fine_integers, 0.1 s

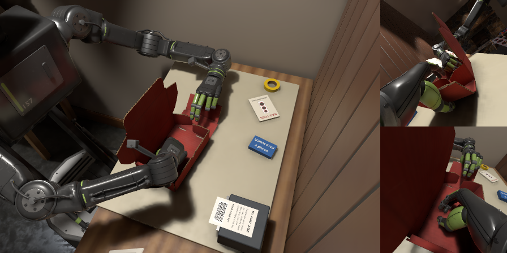R 438 99 32, -40 -1 -92, -5 100 1, 14, tips 15 32 124, 24 62 126, 6 61 124, -10 40 66, -22 39 59. L 458 283 58, 16 -68 -72, -16 70 -70, 73, tips 15 -1 124, 24 -89 126, 7 -89 125, -10 -40 66, -21 -39 60. Base. Camera 809 -256 895, -34 47 -81, 84 54 -3
43770,9875,3192,768,-27308,6,1419,1524,3233,12377,2418,6177,12557,619,6128,12423,-998,4020,6585,-2168,3943,5943,45810,28294,5765,-3128,28168,-11420,7318,1454,-127,12379,2406,-8948,12551,664,-8942,12550,-990,-4037,6587,-2139,-3881,5956,0,0,0

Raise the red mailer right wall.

43632,9889,1980,725,-27249,196,2773,1524,3133,12477,2420,6169,12558,536,8787,13097,-999,4020,6594,-2150,3945,5951,45967,27312,6546,-2012,28061,-12565,7018,1554,-527,12479,2403,-8969,12549,657,-8880,12553,-996,-4036,6554,-2115,-3884,5960,13,-6,-6
